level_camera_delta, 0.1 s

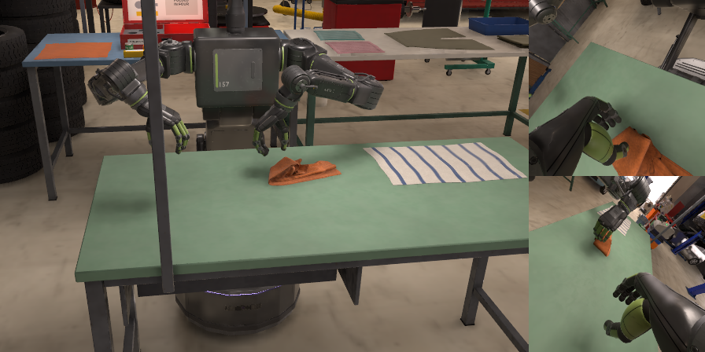R -246 573 1382, 0 100 -1, 100 0 9, 44, tips 15 17 124, 21 76 125, 4 76 125, -13 77 122, -27 79 109. L 39 649 1561, 23 97 -4, 96 -23 -13, 37, tips 15 -21 124, 21 -72 125, 4 -72 125, -13 -73 122, -28 -75 109. Base. Camera 1529, 1 43 90, 100 -1 0

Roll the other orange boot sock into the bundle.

R500500500500500500501t500499500i500500500m500501500r500500500l500500500 L500506498500500500501t500501500i500500500m500500500r500500500l500500500 B500500500
